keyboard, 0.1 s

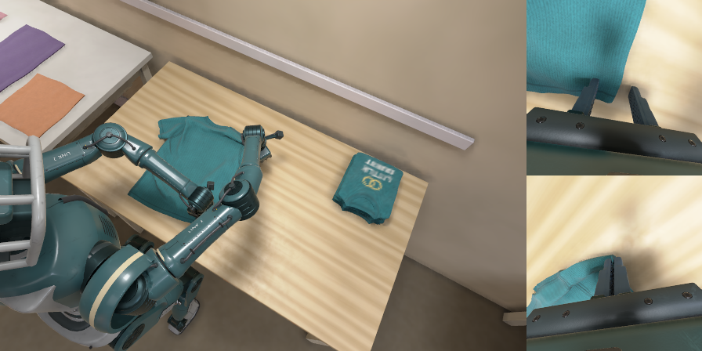R 25 1005 619, 14 96 23, 53 12 -84, 3. L -161 1030 346, -1 100 0, 93 0 -38, 48. Base. Camera 1844, 3 89 46, 100 -3 0

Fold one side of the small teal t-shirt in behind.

R> x2 L> a1 f1 x1
